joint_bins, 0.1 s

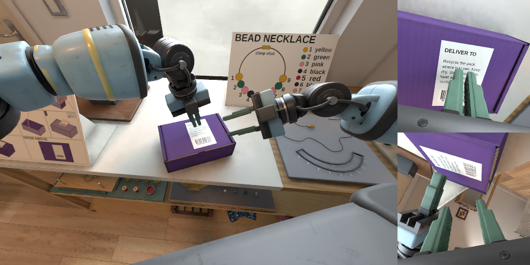R joints 105 74 -77 128 -64 35 -75, 452 -159 973, 26 84 -48, -82 -7 -57, 34. L joints 133 4 -101 77 -72 71 75, 529 -81 930, 1 -23 -97, 8 -97 23, 5. Torso joints 363. Base. Head -13 49. Camera 206 -17 1260, 64 -14 -76, -22 -98 0

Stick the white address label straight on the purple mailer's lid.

130 135 134 128 138 135 123 102 129 129 127 138 125 125 136 17 128 128 128 128 128 128
